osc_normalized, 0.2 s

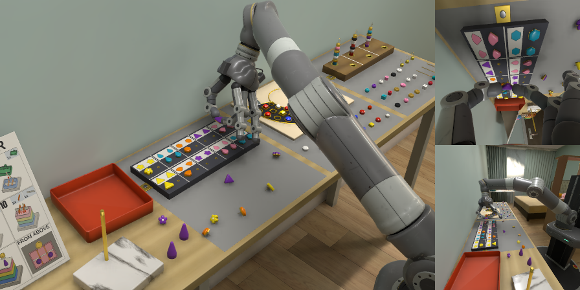R 642 -305 81, 19 46 -87, -87 49 7, 17, tips 0 -22 158, 30 113 166, 0 19 160, -30 113 166. Base. Camera 217 899 939, 27 -76 -59, -93 -36 5

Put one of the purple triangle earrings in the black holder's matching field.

[0.023, -0.012, -0.003, 0.025, -0.020, -0.140, 0.97, 0.000, 0.000, 0.000, 0.000, 0.000, 0.000, 0.000, 0.000, 0.000, 0.000, 0.000, 0.000, 0.000, 0.000, 0.000]
